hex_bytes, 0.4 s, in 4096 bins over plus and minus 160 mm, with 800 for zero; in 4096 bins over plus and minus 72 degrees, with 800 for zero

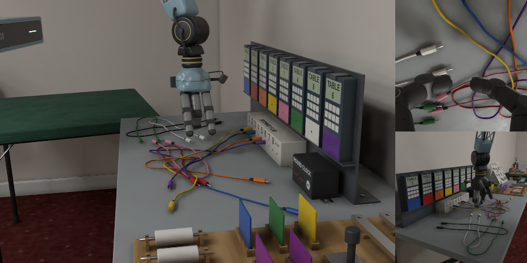R -18 353 1317, 1 100 -6, 15 -6 -99, 24, tips 0 -24 158, 30 125 157, 0 23 160, -30 125 157. Base. Camera 411, -1 27 96, 100 3 0

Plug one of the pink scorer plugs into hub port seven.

7C37AA8E781C7DC9C2D85800800800800800800800800800800800800800800800
